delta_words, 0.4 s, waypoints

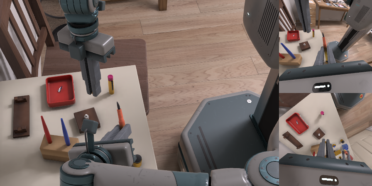R -115 819 651, 5 98 -19, 86 -14 -48, 7. L -39 829 533, 26 56 79, 95 -30 -10, 13. Base. Camera 1787, 0 79 62, 100 0 0

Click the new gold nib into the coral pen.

R right 25 up 35 near 7 tipnear 14 ccw 38 tipleft 8 close 7 L right 0 close 13 B500500500
